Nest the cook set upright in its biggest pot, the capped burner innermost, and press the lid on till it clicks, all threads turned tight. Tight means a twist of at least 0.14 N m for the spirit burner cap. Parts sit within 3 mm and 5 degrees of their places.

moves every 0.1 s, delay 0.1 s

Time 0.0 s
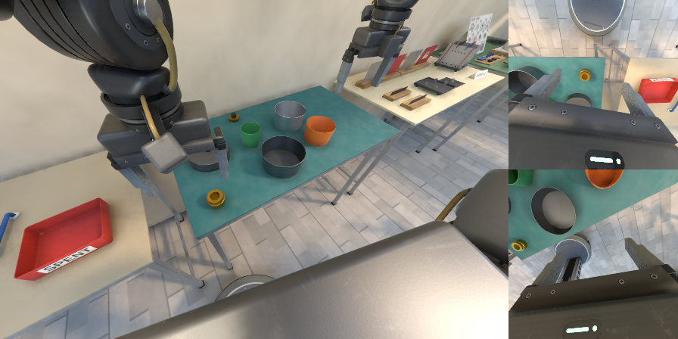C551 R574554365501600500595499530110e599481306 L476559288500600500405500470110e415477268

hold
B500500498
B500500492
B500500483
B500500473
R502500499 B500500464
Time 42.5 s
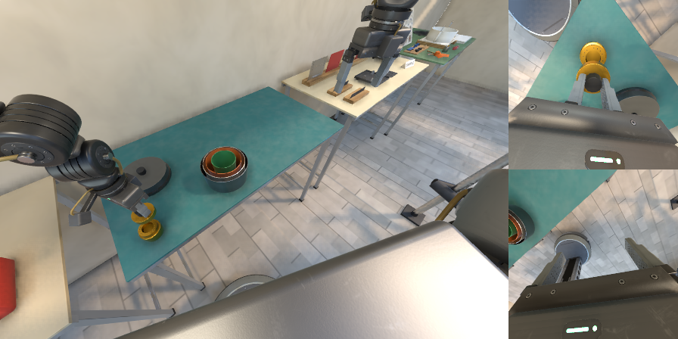C551 R574555365501600500595499530110e599481306 L424614299500600500407500536028e373522273

L500501499500499500500
hold
hold
L499501498500497500500
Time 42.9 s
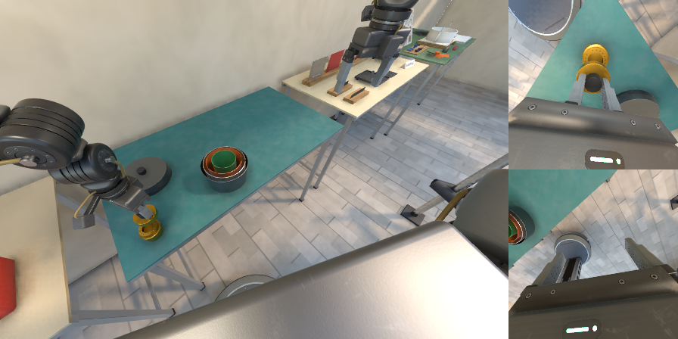C551 R574554365501600500595499530110e599481306 L424614299500600500406500535028e374522274

L498503495500493500500
L497507490500488500500
L496511488500486500500
L496516489500487500500
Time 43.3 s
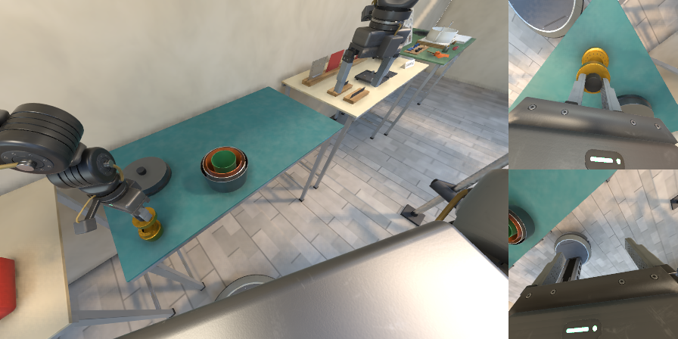C551 R574554365501600500595499530110e599481306 L423617296500600500403500522028e372524273

L497519492500490500500
L498519495
L499515498
L500510500
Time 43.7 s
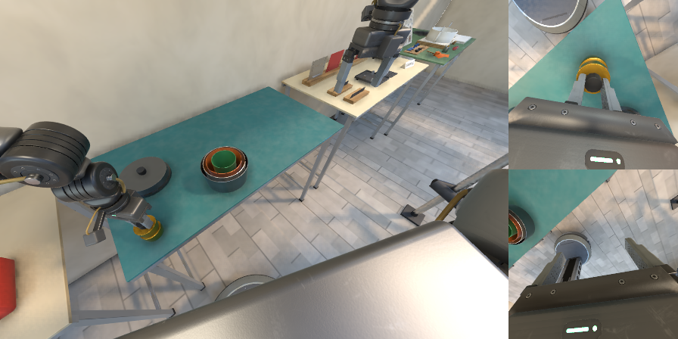C551 R574555365501600500595499530110e599481306 L422623294500600500401500514028e371528273

L501507500e502502503
L501505500
L500506499
hold
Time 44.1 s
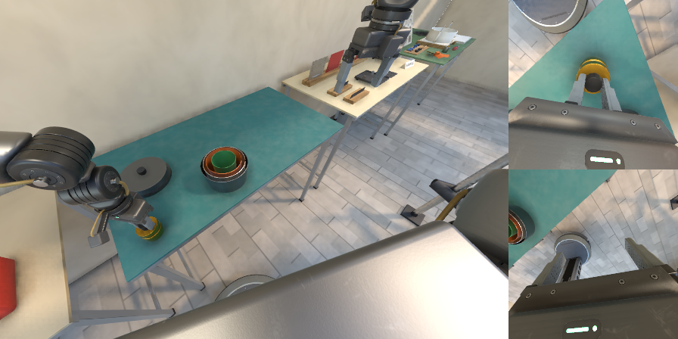C551 R574555365501600500595499530110e599481306 L422625294500600500401500514028e371530274

hold
hold
L500506499500523500500
L500506499500546500500
L500506499500563500500e501505502
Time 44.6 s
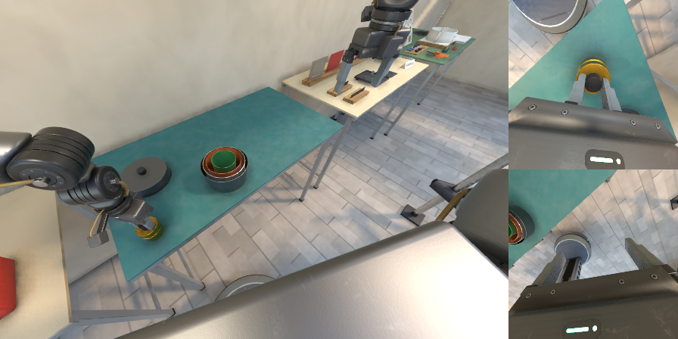C551 R574555365501600500595499530110e599481306 L422625294500600500402500520028e371530274

L500506499499565500500e502502503
L500506499500565500500e502502502
L500506499500566500500e502503502
L500506499500566500500
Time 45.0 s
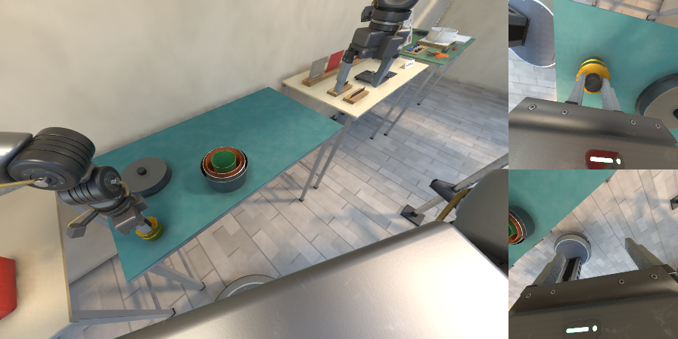C551 R574555365501600500595499530110e599481306 L422625294500600500446500584028e371530274

L500506499500566500500
L500506499500565500500
L500506499500565501500e501504503
L500506500500565501500e501502503
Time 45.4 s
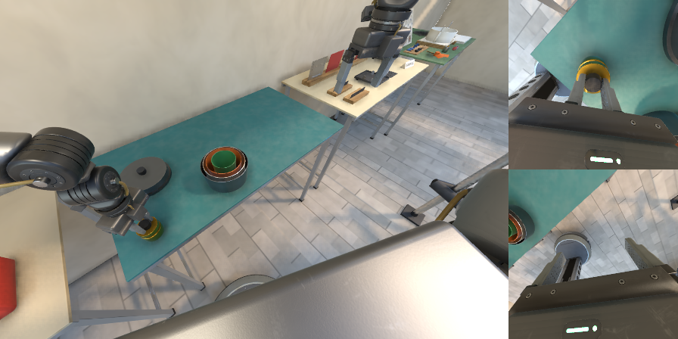C551 R574555365501600500595499530110e599481306 L422625294500600500528500596028e371530274

L500506500500566500500e502500502
L500505500499566500500
L500505500499565500500
L500505500500565500500
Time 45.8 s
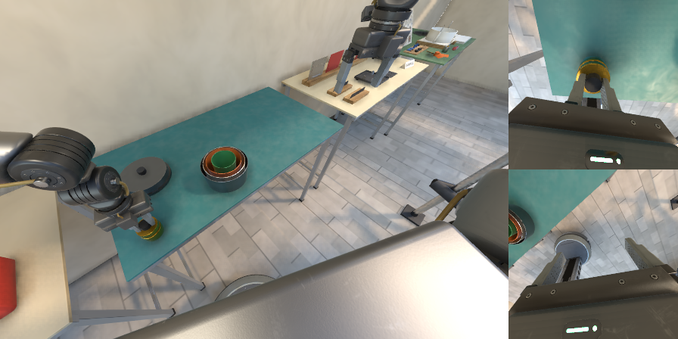C551 R574555365501600500595499530110e599481306 L422625294500600500594500535028e371529274

L500505500500564500500
L500505500500550500500e502502502
L500505500500536500500
L500505500500525500500
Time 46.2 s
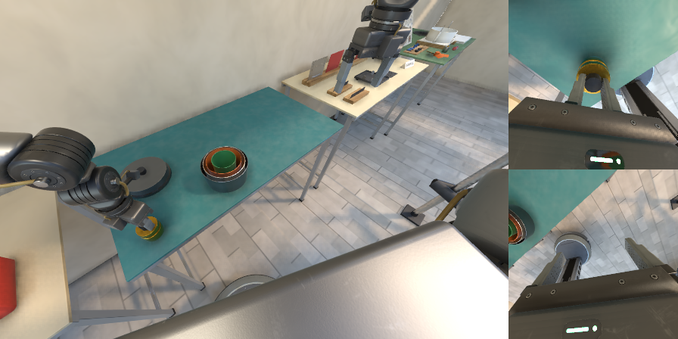C551 R574554365501600500595499530110e599481306 L422625294500600500595500469028e371530274

L500505500500522500500
L500505500500522500500
L500505500500525500500
L500505500500538500500
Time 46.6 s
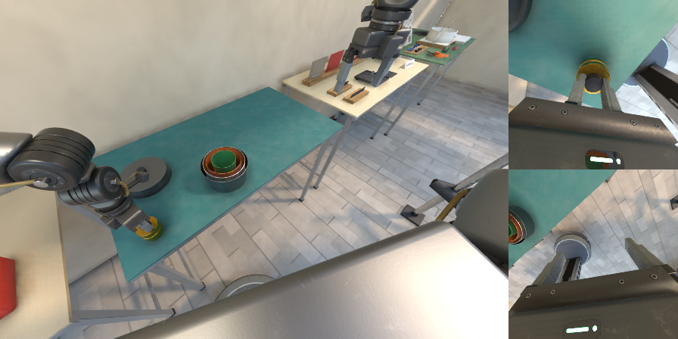C551 R574555365501600500595499530110e599481306 L422625294500600500581500442028e371530274

L500505500500552500500e502502502
L500505500500563500500e502501502
L500505500500565500500
L500505500500566500500
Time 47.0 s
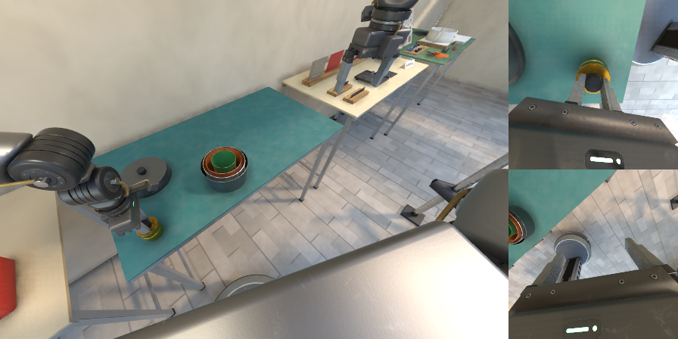C551 R574555365501600500595499530110e599481306 L422625294500600500535500406028e371529274

L500505499500565500500
L500505499500566500500e502501502
L500505499500562500500
L500505499500543500500
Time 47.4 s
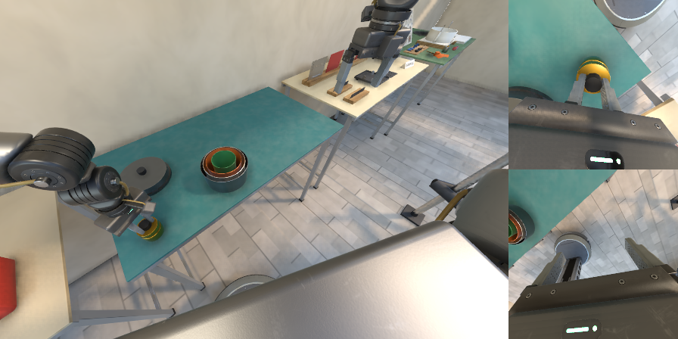C551 R574555365501600500595499530110e599481306 L422625294500600500454500411028e371530274

hold
L500504499500505500500
hold
hold
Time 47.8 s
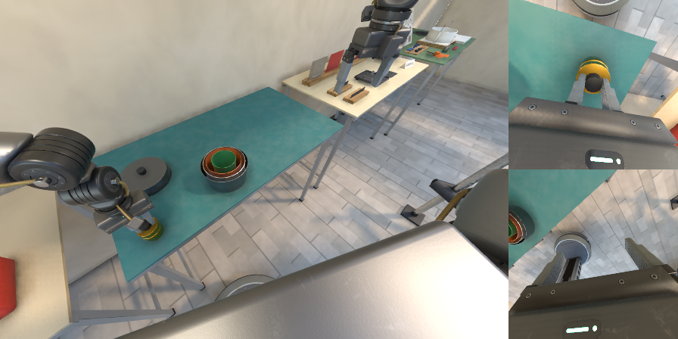C551 R574555365501600500595499530110e599481306 L422625294500600500425500434028e371529274

L500502499
L500500499500500500510
L500499499500500500509
hold
hold
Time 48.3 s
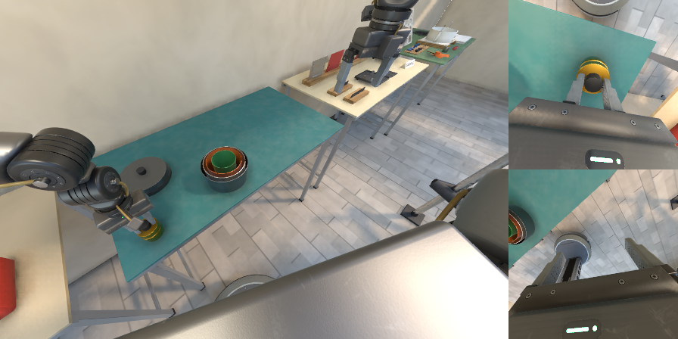C551 R574554365501600500595499530110e599481306 L422625294500600500425500434037e371529274

L500500500500497500500
L500500500500477500500
L500500500500455500500
L500500500500439500500e502500501
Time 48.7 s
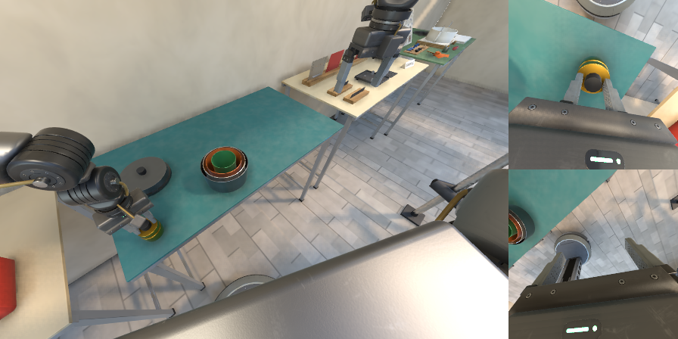C551 R574554365501600500595499530110e599481306 L422625294500600500437500423037e371529274

L500500500500436500500
L500500500500435500500
L500500500500436500500e500500500
L500500500500436500500
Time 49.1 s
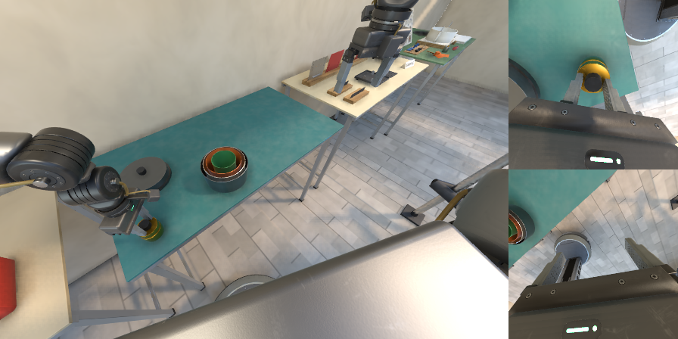C551 R574555365501600500595499530110e599481306 L422625294500600500514500401037e371529274

L500500500500436500500
L500500500500435500500e500500500
L500500500500435500500
L500500500500435500500
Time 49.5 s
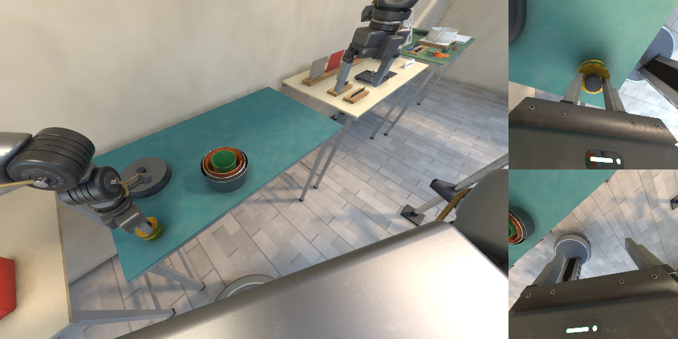C551 R574555365501600500595499530110e599481306 L422625294500600500582500443037e371530274

L501500500500435500500e501499501
L500500500500435500500
L500500500500435500500
L500500500500435500500e501500500
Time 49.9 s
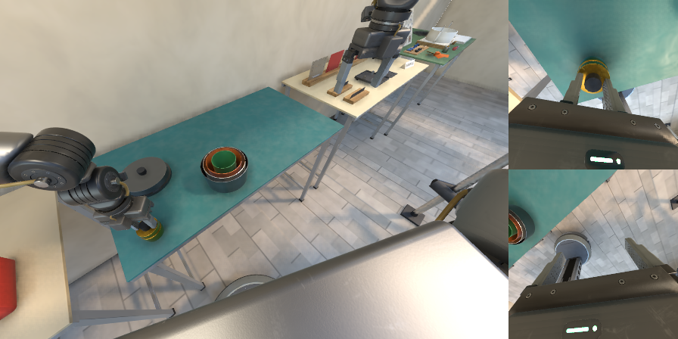C551 R574555365501600500595499530110e599481306 L422625294500600500597500523037e371529274

L500500499500435500500
L500500499500435500500
L500500500500434500500e502498501
L500500500500435500500
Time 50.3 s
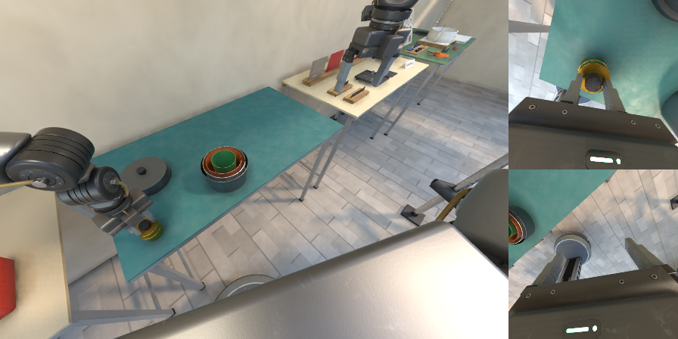C551 R574554365501600500595499530110e599481306 L422625294500600500548500588037e371529274

L500500500500435500500
L500500500500436500500
L500500500499439500500
L500500500499458500500
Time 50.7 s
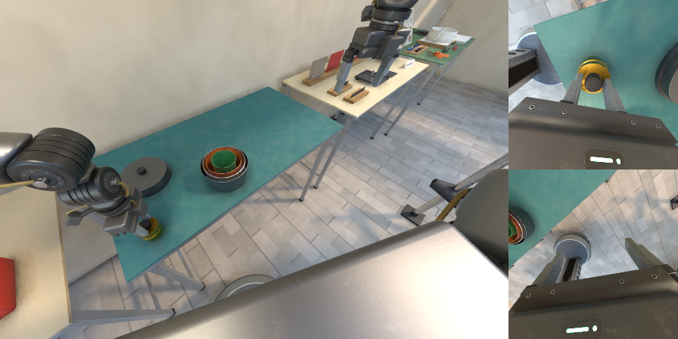C551 R574555365501600500595499530110e599481306 L422625294500600500467500594037e371529274

hold
hold
L500500500500500500463
hold
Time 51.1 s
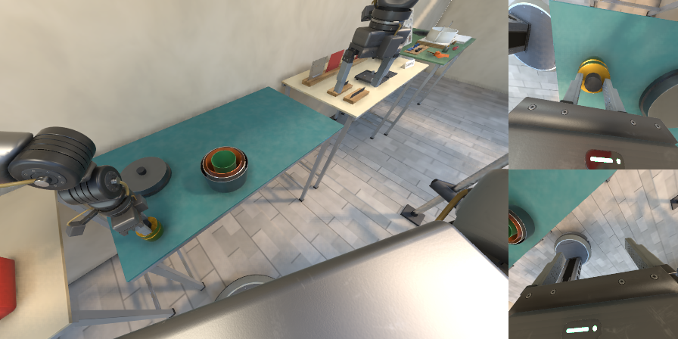C551 R574555365501600500595499530110e599481306 L422625294500600500443500582037e371530274

hold
hold
hold
L500504500
L500507499500504500500e501502502
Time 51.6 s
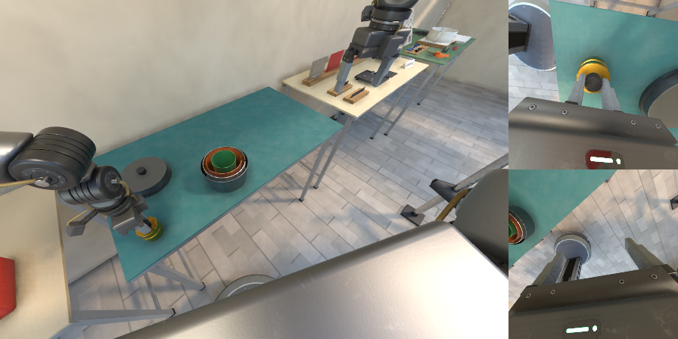C551 R574555365501600500595499530110e599481306 L422625294500600500443500582028e371530274

L500507500500523500500e501502502
L500508500500545500500e500503502
L500508500500561500500e500505502
L500507500500565500500e500505502
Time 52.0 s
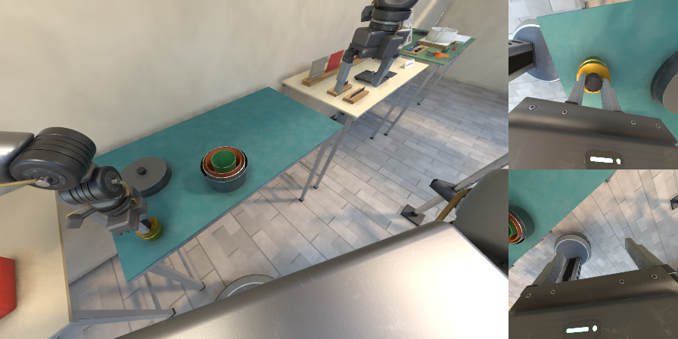C551 R574555365501600500595499530110e599481306 L422625294500600500475500597028e371530275

L500507500500566500500e501504502
L500507500500565500500e501505502
L500507500500566500500e501504502
L500507500500566500500e501505502
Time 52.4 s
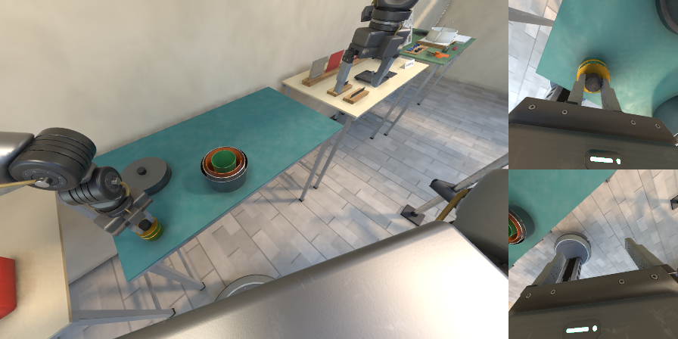C551 R574555365501600500595499530110e599481306 L422625294500600500555500583028e371529275

L500507500499566500500e500504502
L500507500499565500500e500505502
L500507500499566500500e500504502
L500507500500566500500e501505502
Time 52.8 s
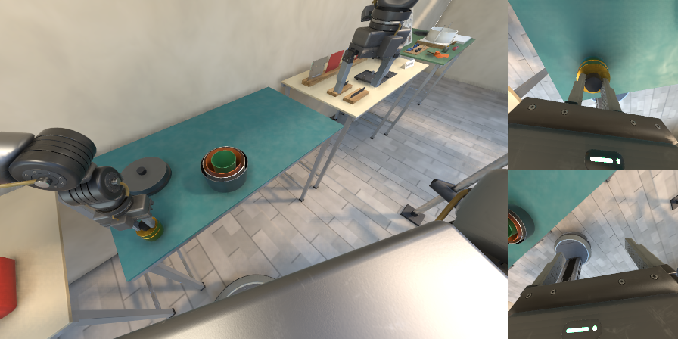C551 R574555365501600500595499530110e599481306 L422625294500600500599500515028e371529275

L500507500500566500500e501504502
L500507500499566500500e500505502
L500507500499566500500e500505502
L500507500499566500500e500505502
